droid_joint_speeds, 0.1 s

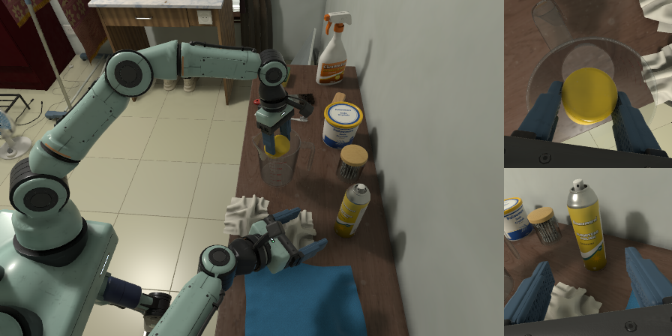R joints 11 59 55 98 23 -32 95, 536 143 150, 75 58 -31, 61 -79 0, 80. L joints 33 34 26 58 -26 74 131, 464 412 133, 11 -8 -99, -60 -80 0, 55. Torso joints 291. Camera 464 -199 768, -8 63 -77, 100 9 -3

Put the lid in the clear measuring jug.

[0.00, 0.00, 0.00, 0.01, 0.00, 0.00, 0.00, 0.15, -0.15, 0.20, -0.16, -0.04, -0.20, 0.00, 0.12, 0.52, 0.000]
